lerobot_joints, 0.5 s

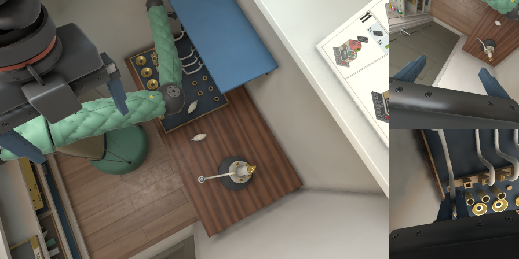R joints 67 -12 -100 82 65 -83 -102, 536 407 173, 4 1 -100, 34 -94 0, 10. L joints 124 1 -72 91 126 -89 43, 464 -312 933, -6 -29 -96, 83 51 -20, 110. Torso joints 921. Base. Camera 601 -399 1215, 5 24 -97, 99 -11 2
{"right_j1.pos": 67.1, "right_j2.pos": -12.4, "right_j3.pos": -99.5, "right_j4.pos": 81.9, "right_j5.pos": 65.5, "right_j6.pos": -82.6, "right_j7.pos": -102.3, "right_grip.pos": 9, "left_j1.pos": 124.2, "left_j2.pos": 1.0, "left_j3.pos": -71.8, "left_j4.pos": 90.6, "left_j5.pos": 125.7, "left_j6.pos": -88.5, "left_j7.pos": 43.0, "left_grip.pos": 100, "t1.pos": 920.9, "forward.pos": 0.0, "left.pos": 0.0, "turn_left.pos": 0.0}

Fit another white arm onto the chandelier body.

{"right_j1.pos": 70.5, "right_j2.pos": -0.9, "right_j3.pos": -97.2, "right_j4.pos": 102.7, "right_j5.pos": 67.1, "right_j6.pos": -87.6, "right_j7.pos": -91.8, "right_grip.pos": 0, "left_j1.pos": 124.2, "left_j2.pos": 1.1, "left_j3.pos": -71.7, "left_j4.pos": 90.6, "left_j5.pos": 125.7, "left_j6.pos": -88.6, "left_j7.pos": 43.0, "left_grip.pos": 100, "t1.pos": 920.7, "forward.pos": 0.0, "left.pos": 0.1, "turn_left.pos": 0.0}
